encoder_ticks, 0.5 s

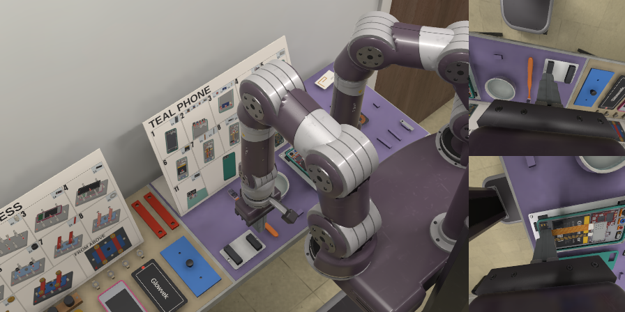R joints -32 24 58 98 128 0 -6, 285 -51 30, 0 0 -100, 100 0 0, 0. L joints 3 9 55 114 -8 1 4, 285 201 92, 1 0 -100, 1 100 0, 0. Torso joints 791. Base. Camera -296 679 1401, 48 -35 -81, -63 -77 -4
1689,2323,2708,3158,3506,2046,1975,0,2080,2154,2677,3348,1963,2057,2096,0,791,0,0,2048

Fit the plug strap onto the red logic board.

1688,2334,2524,3333,3498,2046,1984,0,2080,2154,2675,3349,1963,2058,2095,0,791,0,0,2048
